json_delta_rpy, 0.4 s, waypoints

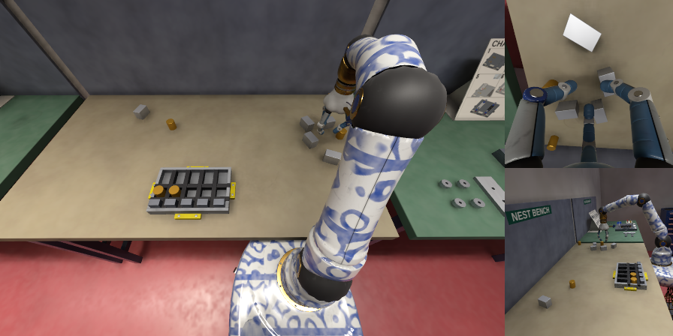R 517 -121 949, -1 0 -100, 39 92 0, 42, tips 0 -29 147, 25 14 147, -25 15 147. Base. Head 0 55. Camera 12 151 1416, 57 0 -82, 0 -100 0

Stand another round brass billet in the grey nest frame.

{"arm": {"position": {"x": 40.1, "y": -85.9, "z": -22.0}, "rotation": {"roll": -0.3, "pitch": -0.5, "yaw": -1.3}, "index": {"index_x": 0.8, "index_y": 0.0, "index_z": -0.5}, "middle": {"middle_x": 0.0, "middle_y": 0.1, "middle_z": -0.1}}, "base": {"forward": 0.0, "left": -0.2, "turn_left": 0.0}, "head": {"pan": -0.1, "tilt": -0.1}}
